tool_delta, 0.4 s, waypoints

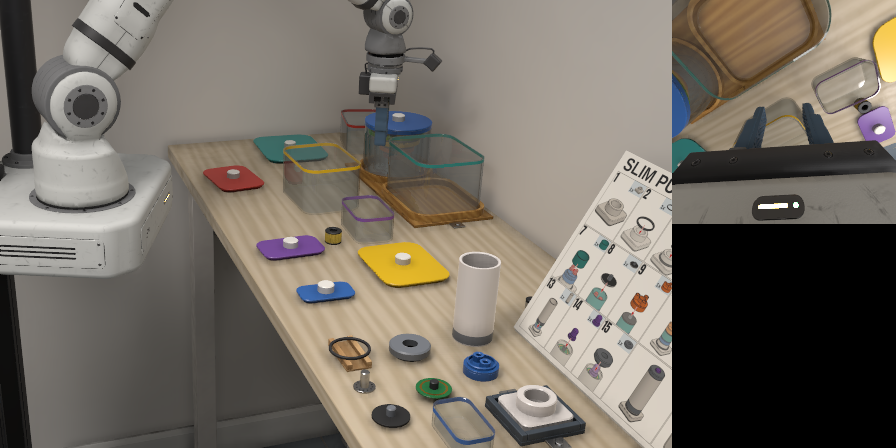R 102 523 1694, 0 100 0, -10 0 -99, 44. Base. Camera 671, 1 38 92, 100 -4 0

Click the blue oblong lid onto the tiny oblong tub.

R482644525500500527500
